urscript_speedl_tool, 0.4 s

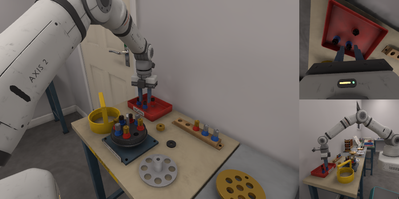R -26 377 706, 0 100 0, 95 0 -33, 31. Base. Camera 1243, -1 47 88, 100 1 0

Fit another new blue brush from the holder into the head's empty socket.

speedl(in_tool([-0.043, 0.110, -0.146, 0.01, -0.01, -0.08]), a=5)
rq_move(184)
set_base([0.000, 0.000, 0.000])
